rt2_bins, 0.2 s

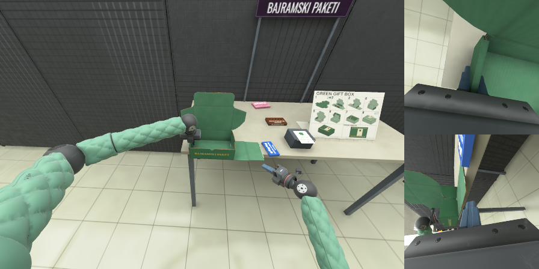R 649 -389 -7, 86 44 -26, -5 -42 -90, 0. L 842 4 24, 33 -5 -94, -13 -99 0, 9. Base. Camera 144 -8 644, 78 -6 -62, -7 -100 0

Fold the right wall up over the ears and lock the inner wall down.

0 146 130 122 129 128 128 255 128 128 128 128 128 128 244 128 128 128
